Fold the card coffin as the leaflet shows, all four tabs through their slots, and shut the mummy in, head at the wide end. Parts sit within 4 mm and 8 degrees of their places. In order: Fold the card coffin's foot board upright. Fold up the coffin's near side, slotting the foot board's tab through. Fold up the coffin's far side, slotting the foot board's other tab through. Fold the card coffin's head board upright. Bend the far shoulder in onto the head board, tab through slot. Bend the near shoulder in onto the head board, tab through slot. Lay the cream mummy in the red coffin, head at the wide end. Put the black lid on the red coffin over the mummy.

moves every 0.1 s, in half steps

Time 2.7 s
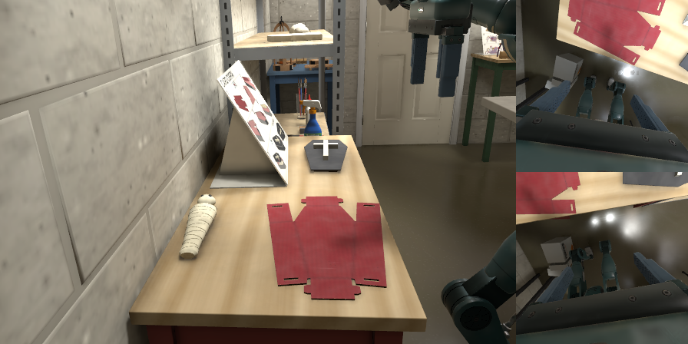C521 R588538473500600500502500600110e604495545 L567535415500600500500500600110e590493345

hold
B505499506
B518497520
B534494538
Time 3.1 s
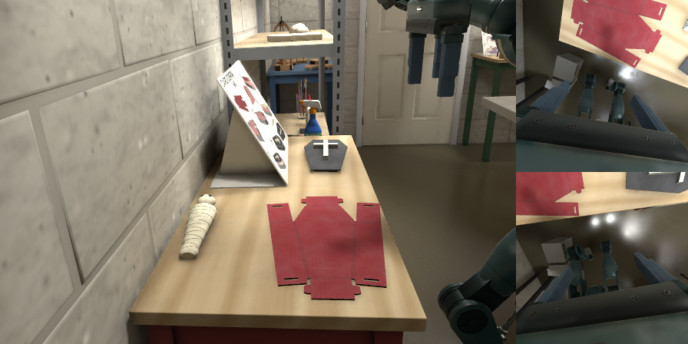C521 R583538471499600500498500600110e598495544 L564535412500600500497500600110e590493344

B545492550
B547492553
B540493546
B526496530
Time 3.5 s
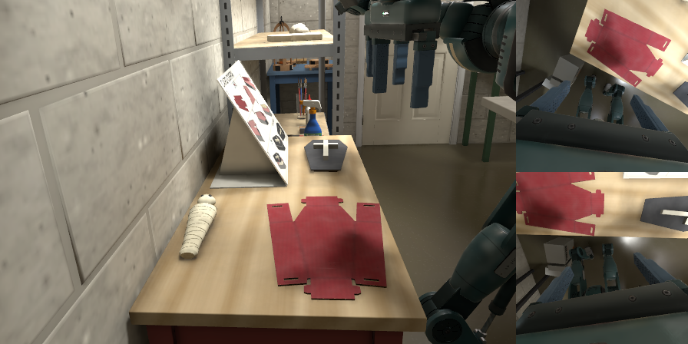C521 R559539460500600500483500599110e564495535 L549536400500600500482500598110e585493336

hold
hold
hold
hold
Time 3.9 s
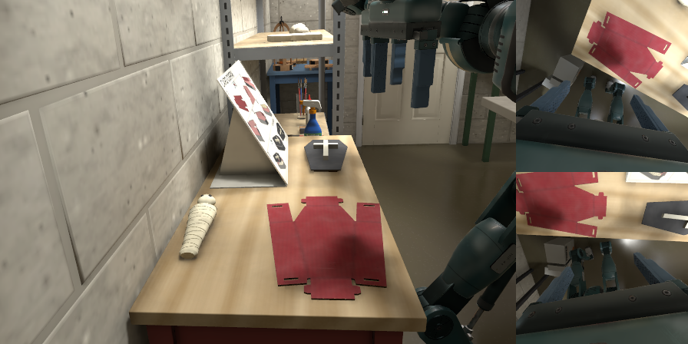C521 R559538460500600500483500598110e560495533 L549535399500600500482500598110e585493335

hold
hold
hold
R483520490500504500500 L485524492500504500490
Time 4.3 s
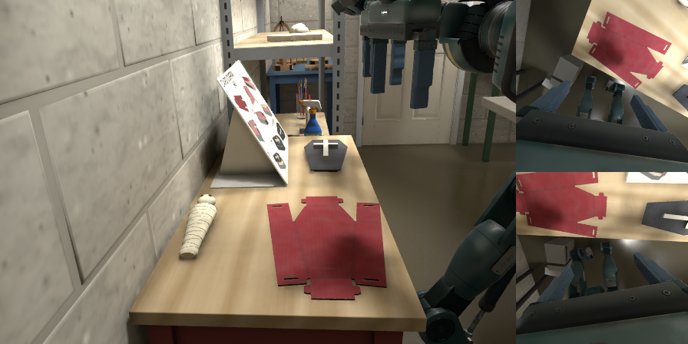C521 R558539460500600500483500599110e560495533 L549536399500600500482500598110e585493335

R463544480500510500500 L468548484502510500500
R446564470500514500500 L453572475504514500500
R437574465500516500500 L448584470502516502500
R438580465500516500500 L446590470502516502500
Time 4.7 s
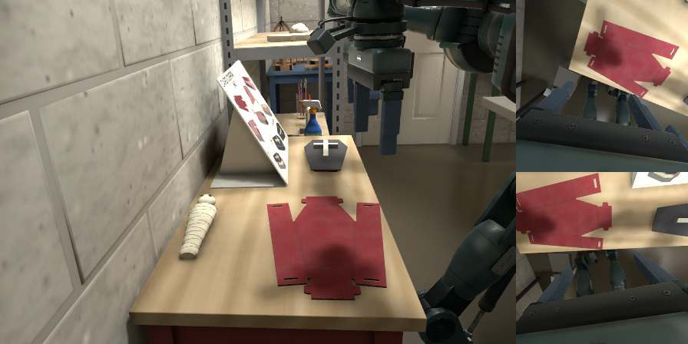C521 R547553453500600501493499600110e555501528 L539551393500600502492498600100e583501333

R438584467498514500500e476534467 L448590472502516500500
R440586467498514500500 L451592476502516500500
R442586469498514502500 L453594477502516502500
R448590470500514502500 L457596479502514502500
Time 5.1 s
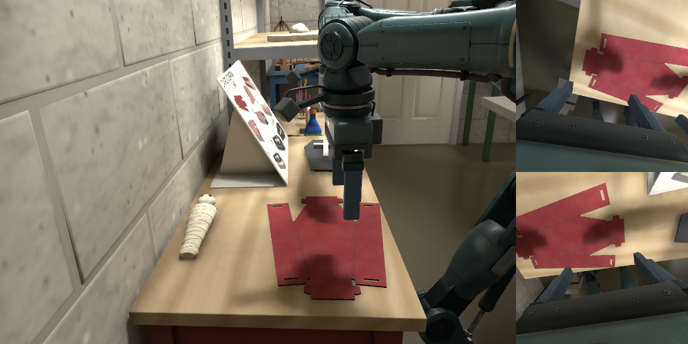C521 R534572447500600500504500600110e550509520 L528571388500600504504496600100e581512333

R455592475500512502500 L465596480502510502500e491544507
R468584482498508500500 L476586487502506502500e493534509
R481568490498504500500 L487570493502504500500e497532506
R492540497 L496540498500502500500e500520502
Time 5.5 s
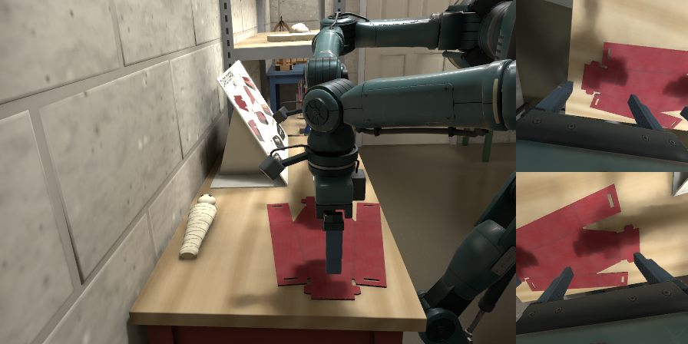C521 R529588443501600500509500600110e547518514 L523588386501600506509494599100e579521335

hold
hold
R500500500
hold
hold
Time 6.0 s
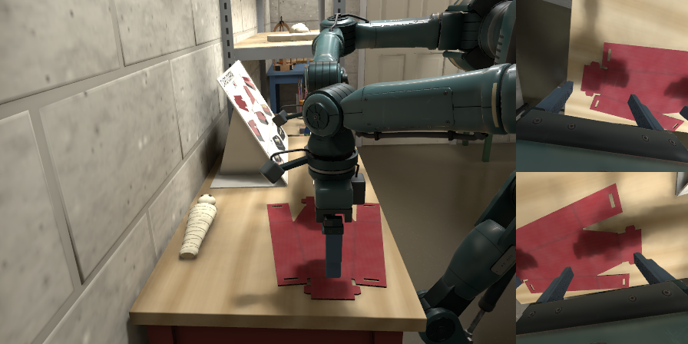C521 R528589443500600500509500600110e547518514 L523589386500600505509495599100e579522335

R500520502 L500520500
R499540506 L500542498502500502500
R497558508502502500500 L502554498
R497562506 L502548498
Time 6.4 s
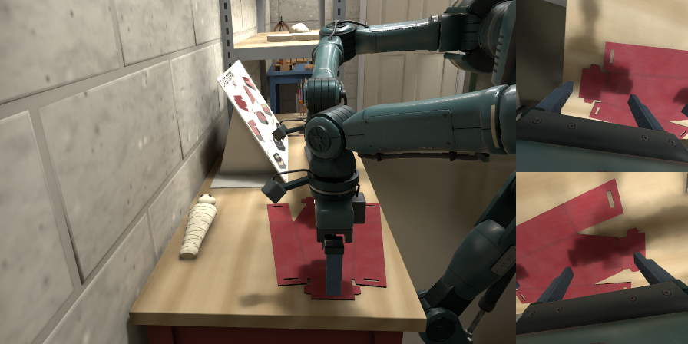C521 R528598445500600501509499600110e547522514 L524597385500600506509494599100e579525335

R498554504 L502538502
R498538502 L500526504
R500518498 L501514512
R500518496 L500506518
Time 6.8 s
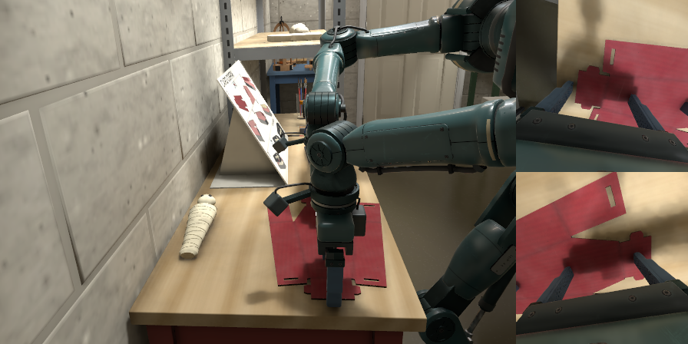C521 R528603445500600501509499600110e547525513 L524601386499600505509495599101e579528337

R499518494 L500504518
L499500510
L499494506
L499486510
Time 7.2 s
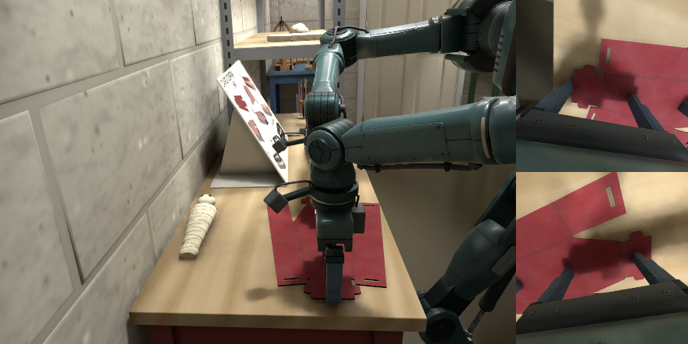C521 R528603445500600501509499600110e547526513 L524601387499600505509495600101e578528337

L499480512
L500480516
L500480518
L500482520
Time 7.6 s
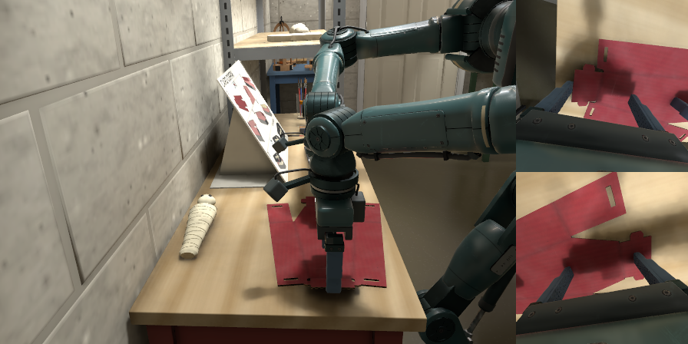C521 R528603445500600501509499600110e547526513 L524596388499600504508496600101e578526337

L500484520
L500488516
L499494494
L497504472
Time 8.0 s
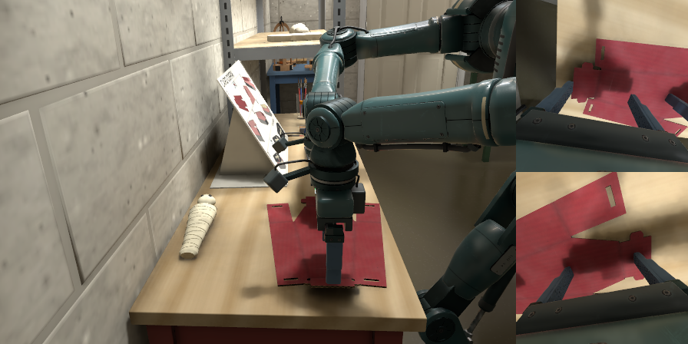C521 R528603445500600501509499600110e547526513 L524594388499600505509495599100e578525337

L495526470
L496544486
L500536498
L498514500
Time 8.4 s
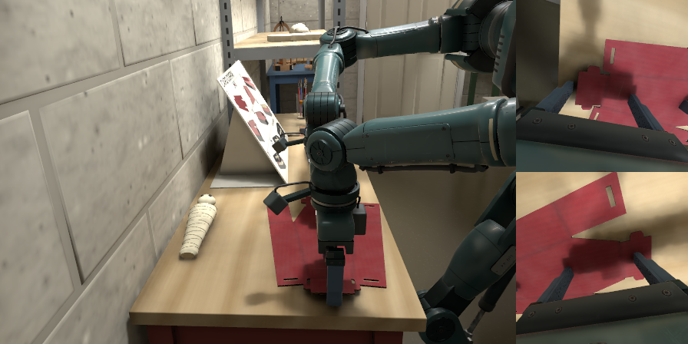C521 R528603445500600501509499600110e547526513 L524601386500600506509494599100e579528336

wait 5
L498502498
hold
hold
hold
L497504510
L498506520
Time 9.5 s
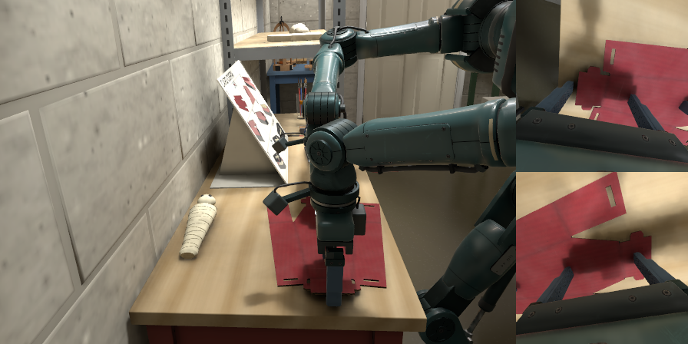C521 R528603445500600501509499600110e547526513 L524601386499600506509494599100e579528336

L498496520
L499484512
L500478516
L500480518
